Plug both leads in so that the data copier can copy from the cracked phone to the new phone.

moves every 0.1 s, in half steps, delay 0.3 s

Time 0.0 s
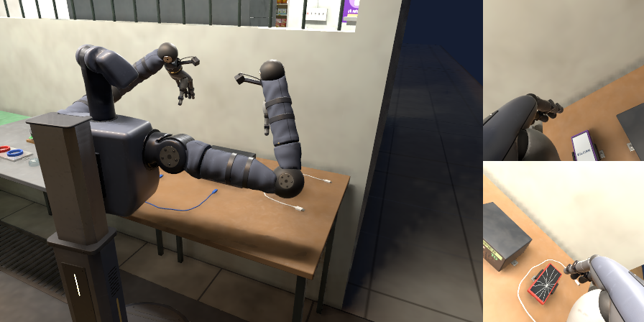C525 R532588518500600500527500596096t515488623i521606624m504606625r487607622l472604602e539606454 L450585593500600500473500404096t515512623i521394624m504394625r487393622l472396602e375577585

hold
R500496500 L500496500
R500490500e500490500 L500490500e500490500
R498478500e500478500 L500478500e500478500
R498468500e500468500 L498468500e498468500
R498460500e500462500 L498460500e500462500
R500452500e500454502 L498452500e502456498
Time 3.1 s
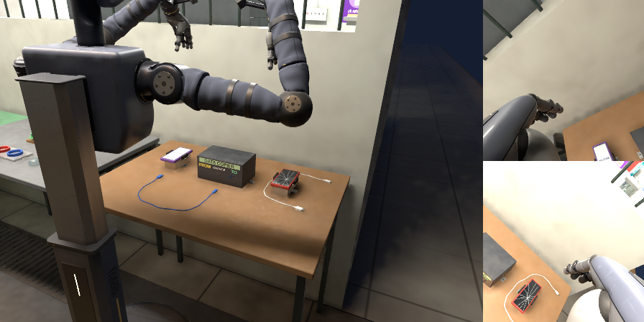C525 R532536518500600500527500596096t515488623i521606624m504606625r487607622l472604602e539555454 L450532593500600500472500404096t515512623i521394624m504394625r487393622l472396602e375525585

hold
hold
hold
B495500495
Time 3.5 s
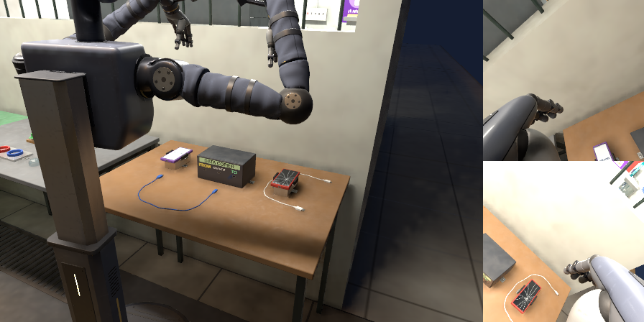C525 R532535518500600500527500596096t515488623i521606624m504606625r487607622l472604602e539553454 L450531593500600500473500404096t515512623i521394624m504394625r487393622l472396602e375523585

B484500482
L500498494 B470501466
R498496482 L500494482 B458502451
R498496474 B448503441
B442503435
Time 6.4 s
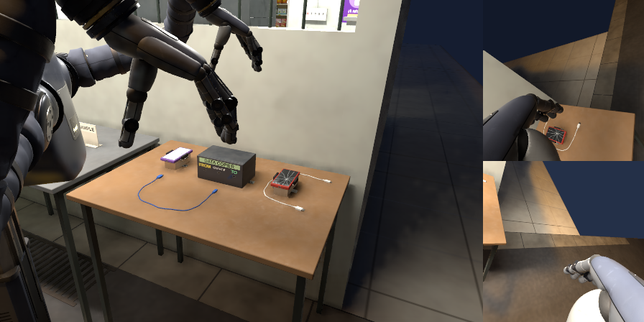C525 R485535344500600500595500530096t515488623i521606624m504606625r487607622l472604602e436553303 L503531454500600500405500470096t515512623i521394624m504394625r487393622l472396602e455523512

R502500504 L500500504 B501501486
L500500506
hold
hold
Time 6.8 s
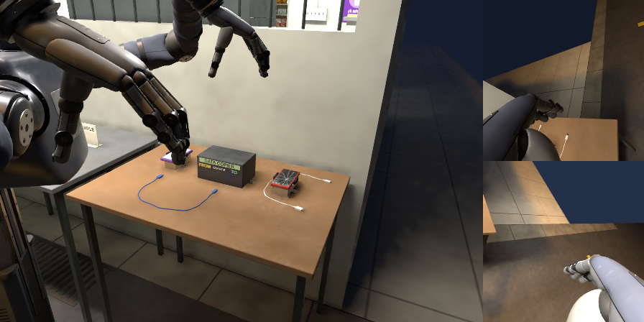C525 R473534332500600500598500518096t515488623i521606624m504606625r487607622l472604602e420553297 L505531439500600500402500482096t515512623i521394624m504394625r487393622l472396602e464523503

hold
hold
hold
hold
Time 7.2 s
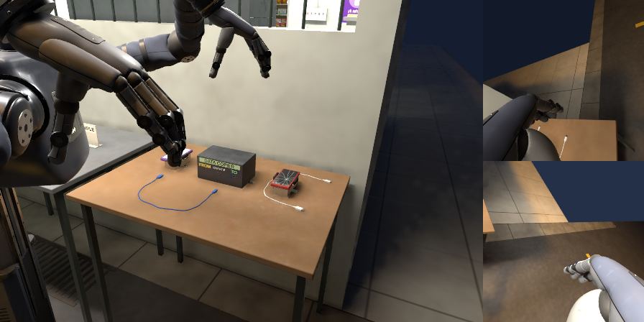C525 R473534332500600500598500517096t515488623i521606624m504606625r487607622l472604602e419553297 L505531439500600500402500483096t515512623i521394624m504394625r487393622l472396602e465523502

hold
B500500500
Li499500500m500507500r500502500
Li497500500m500533494r500520501l501508504
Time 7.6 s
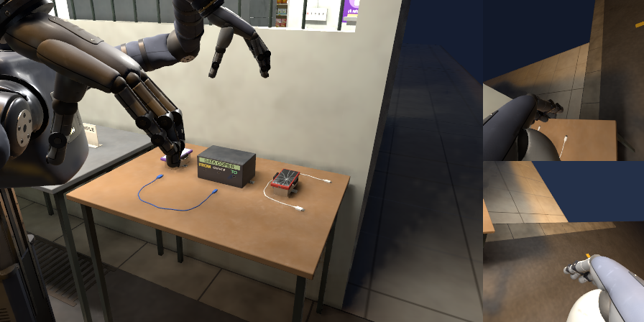C525 R473534331500600500598500517096t515488623i521606624m504606625r487607622l472604602e419553297 L505531438500600500402500483096t515512623i521394624m504394625r487393622l472396602e465523502

Li495500500m501556473r501552487l503537506
Li495500500m502551457r502563458l507561486
Lm502528460r502543447l506554460
Lm501508478r502515460l505528455
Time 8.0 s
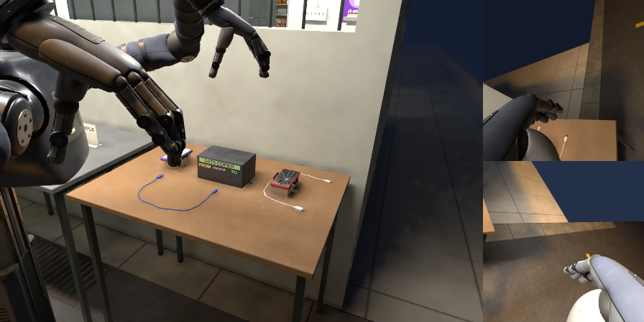C525 R473534332500600500598500518096t515488623i521606624m504606625r487607622l472604602e419553297 L505531439500600500402500483096t515512623i520394624m504405625r487399622l472397603e465523502

Lm501503492r501501486l501504473
Lm500501495r500500498l500500491
Lm500500496r500500498
L498504506500498500500t500495502i500510502r500499496l500500496
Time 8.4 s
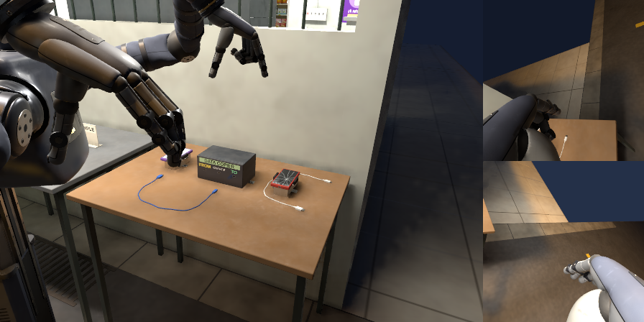C525 R473534332500600500598500517096t515488623i521606624m504606625r487607622l472604602e419553297 L505531439500600500402500483072t515512623i515395624m506455582r489460576l479461579e465523502

L496518530500492500500t500488501i500517498e492498536
L494534558498486498500t500489501i500516497e482492568
L490546580496482498500t500489499i500513489e470488592
L488552590496480500500t500490494i501512484e460486598
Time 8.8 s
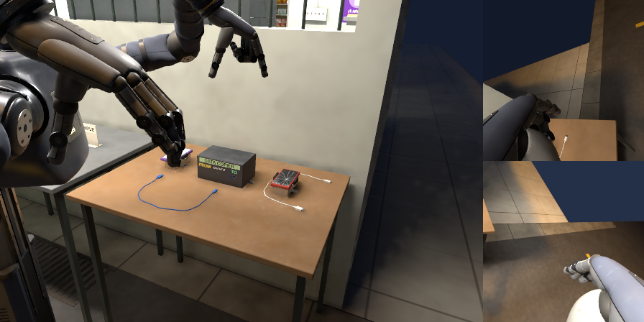C525 R473534331500600500598500517096t515488623i521606624m504606625r487607622l472604602e419553297 L505531439500600500402500482070t515512623i515397624m506456575r490460568l479462562e465523503

L488554592496480500500t500488487i501511487e452482594
L490554590498480498500t500488484i501510493e446478586
L490554588498480498500t501489488i501508499e448492578
L488554588496478500500t501488493i501505500e456518570
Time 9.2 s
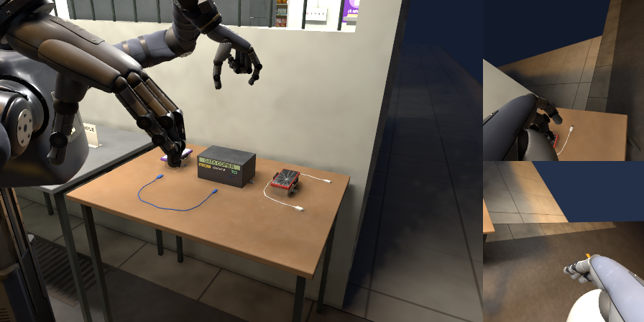C525 R473534331500600500598500517096t515488623i521606624m504606625r487607622l472604602e419553297 L504539452501600499404501472047t515498624i515417618m506456575r490459566l479461560e459521521

L490554588496478500500t500498499i501502499m500500499e458534568
L490554590498478498500t500492497i501510496m500500497r500500498l500499498e456534562
L486556590498478498500t500499499i499500500m500500499r500500501l501500500
L480558586498476498500t501498499i500499501m500500501r500500501l500500501
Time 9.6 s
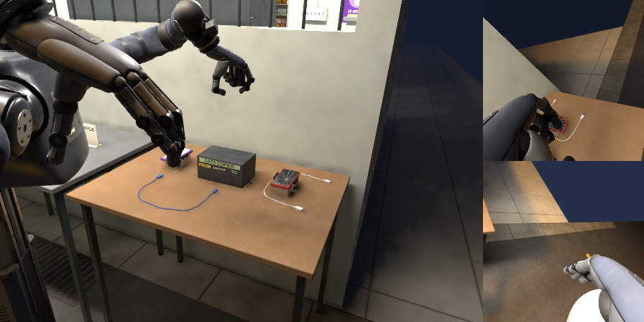C525 R473534331500600500598500517096t515488623i521606624m504606625r487607622l472604602e419553297 L501553474503600496411501455023t516481607i517430608m506456575r490459566l479461560e448520539

L476558582498472498500t501499501
L472558580498470496500
L466560578498470496500
L462562576500468496500
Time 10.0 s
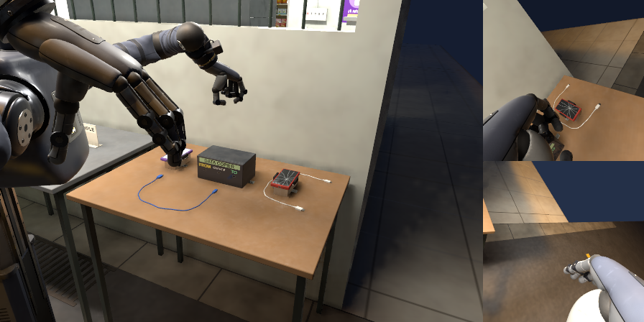C525 R473534332500600500598500518096t515488623i521606624m504606625r487607622l472604602e419553297 L499564491505600494418501442016t516476606i518434606m506456573r490460565l479461559e437529552

L458562570500466494500e448526530
L454560564500464494500e452522524
L450558556500464494500
L448556550500464494500
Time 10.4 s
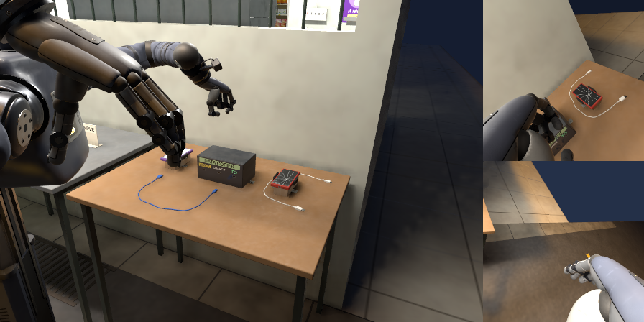C525 R473534332500600500598500518096t515488623i521606624m504606625r487607622l472604602e419553297 L491579510510599495436502423016t517475607i518431607m506456574r490459566l478461560e425537561

L448554546500464494500
L448552544502464494500
L446552542502464494500
L446552540502464494500
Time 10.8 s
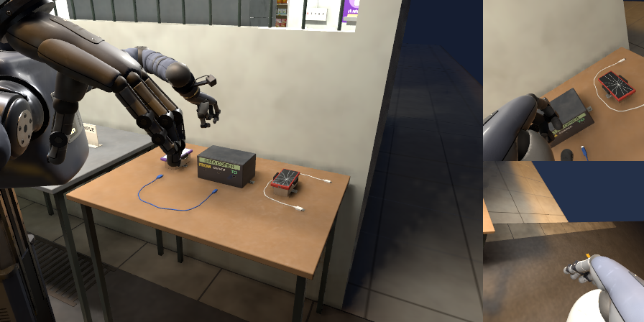C525 R473534332500600500598500517096t515488623i521606624m504606625r487607622l472604602e419553297 L482590522516599497456504410016t517475607i518431607m506456574r490459566l478461560e415543566

L446552540500464494500
L446552540500464494500
L446552540502464494500
L446552540502466494500
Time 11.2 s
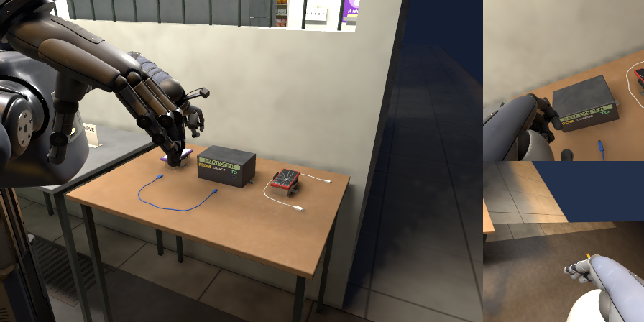C525 R473534332500600500598500517096t515488623i521606624m504606625r487607622l472604602e419553297 L471602532521598503483507402016t517475607i518431607m506456574r490459566l478461560e407548569

L446552540502466494500
L448550540500464492500
L448550540500464492500
L450550538500466494500
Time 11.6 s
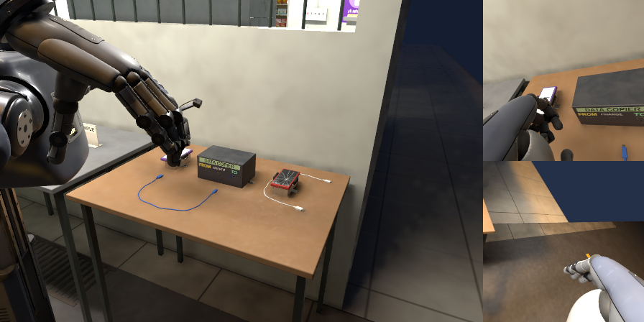C525 R473534332500600500598500517096t515488623i521606624m504606625r487607622l472604602e419553297 L457615542524596510513507401016t517475607i518431607m506456574r490459566l478461560e399551570

L462538528500474496500e472518500
L476524518500484498500e466530498
L480520516500486498500e466532496
L478520516500486498500e468530494
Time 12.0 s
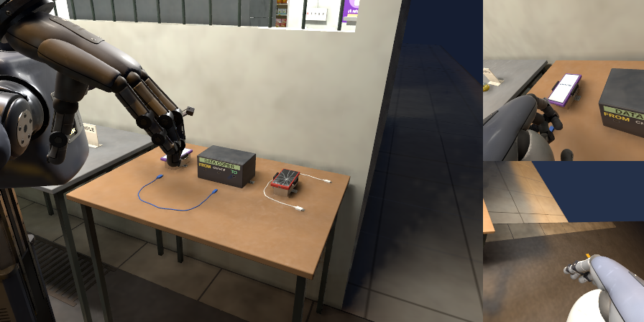C525 R473534332500600500598500517096t515488623i521606624m504606625r487607622l472604602e419553297 L446626551526595518539506408016t517475607i518431607m506456574r490459566l478461560e392553571

L478520516502486498500e468532494
L478520516502486498500e466534492
L476524518500484496500e462532490
L474526518500484496500e460534486
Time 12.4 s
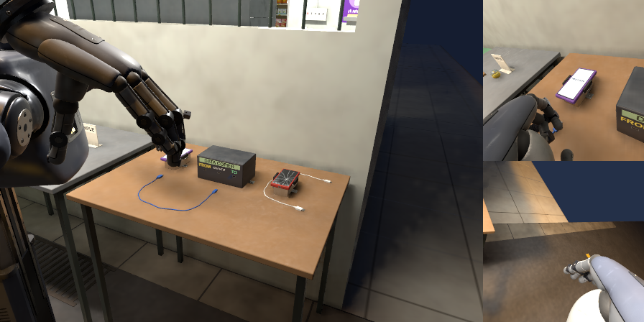C525 R473534332500600500598500517096t515488623i521606624m504606625r487607622l472604602e419553297 L441631555526594521550505414016t517475607i518431607m506456574r490459566l478461560e385559570

L474526520500482496500e460536484
L466534526500476496500e452544478
L456544534502470494500e442552470
L450552540502466494500e440556462
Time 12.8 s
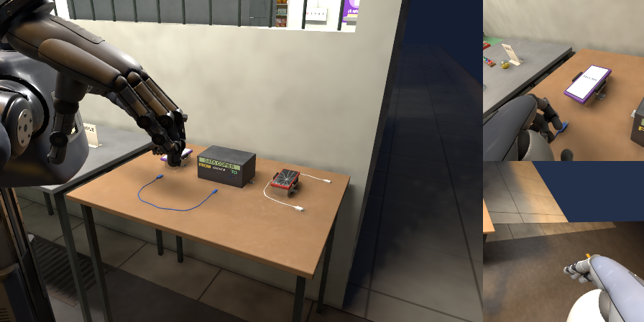C525 R473534332500600500598500517096t515488623i521606624m504606625r487607622l472604602e419553297 L436636559525594524560504420016t517475607i518431607m506456574r490459566l478461560e377567567

L450558542502464494500e446560456
L456564538504464494500e460564452
L466568534504466496500e474566450
L476564528504472496500e486566448
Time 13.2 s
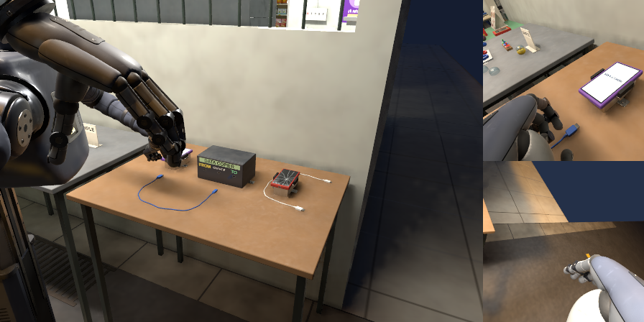C525 R473534332500600500598500517096t515488623i521606624m504606625r487607622l472604602e419553297 L427645566523593529576502435016t517475607i518431607m506456574r490459566l478461560e365577561

L484556522504478498500e492564446
L490536514504486498500e498546460
hold
hold
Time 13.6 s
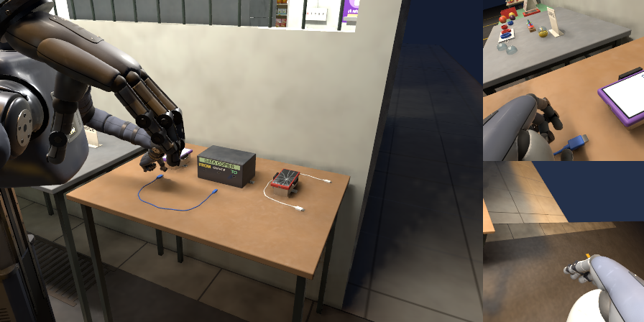C525 R473534332500600500598500517096t515488623i521606624m504606625r487607622l472604602e419553297 L419658574519591536589500454016t517475607i518431607m506456574r490459566l478461560e359591550

L500500498500500500500
hold
L502506502
L504520508500504500500e502514486
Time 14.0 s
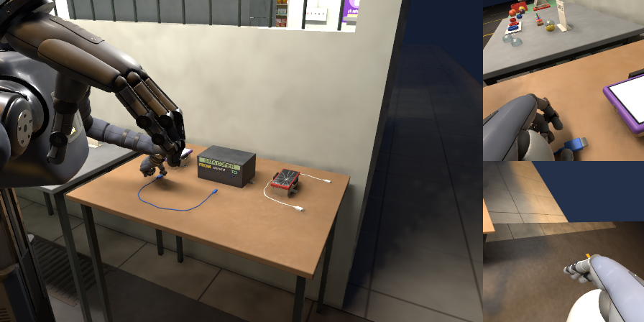C525 R473534332500600500598500518096t515488623i521606624m504606625r487607622l472604602e419553297 L417664576517590539592500461016t517475607i518431607m506456574r490459566l478461560e358597545

L504532512500506502500e502524474
L502532508e502524474
L500524502500502500500e502518482
L500514500e500510490
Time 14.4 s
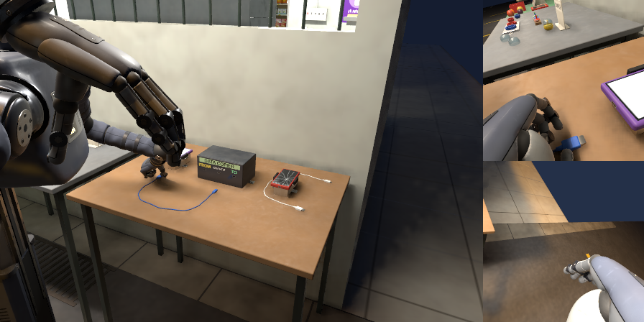C525 R473534332500600500598500517096t515488623i521606624m504606625r487607622l472604602e419553297 L418667577517591539592500460016t517475607i518431607m506456574r490459566l478461560e359598544

Lt499501501
Li499499501
hold
Lt498502501
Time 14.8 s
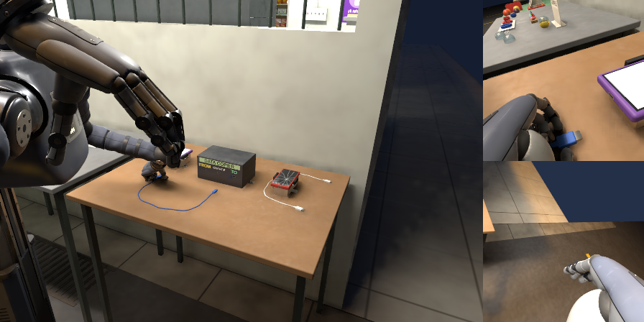C525 R473535331500600500598500518096t515488623i521606624m504606625r487607622l472604602e419553297 L418670578517591539591500459015t518474606i518432607m506456574r490459566l478461560e359602540

L498504500e498506494
L498500500t498502502e496508490
hold
Li499499501
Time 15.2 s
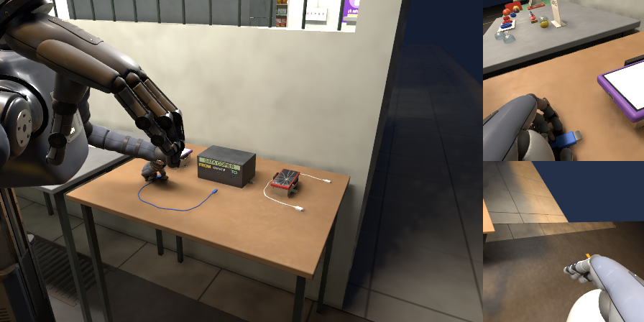C525 R473535331500600500598500517096t515488623i521606624m504606625r487607622l472604602e419553297 L418670578517591539591500458016t518475605i517432607m506456574r490459566l478461560e359602540

hold
Li500499500
Li500500499
L500502500e500506492
L500500500e498508488
hold
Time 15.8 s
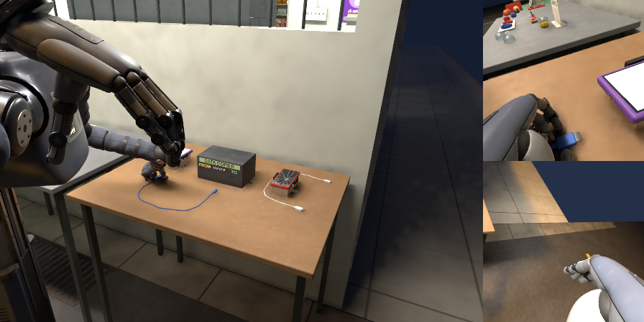C525 R473534331500600500598500517096t515488623i521606624m504606625r487607622l472604602e419553297 L418670578517591539591500459017t517475607i517431608m506456574r490459566l478461560e359603539

hold
L500500500e498504494
L500498500e498508488
Lt500501500
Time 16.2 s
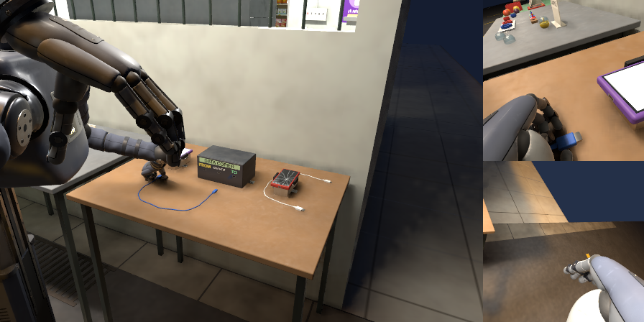C525 R473534332500600500598500517096t515488623i521606624m504606625r487607622l472604602e419553297 L418670578517591538591500459017t516476607i517431607m506456574r490459566l478461560e358604537

hold
L500500500t501499499
hold
Lt501495499i500504500
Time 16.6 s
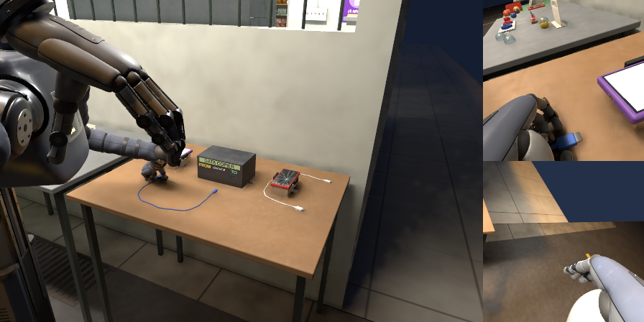C525 R473534332500600500598500517096t515488623i521606624m504606625r487607622l472604602e419553297 L418670578517591538591500459018t516476607i517431607m506456574r490459566l478461560e358605536

Lt501495500
Li501504501
Li500505500
Lt500499500i501505500
Lt500498500i501505500
Lt500497500i501505500
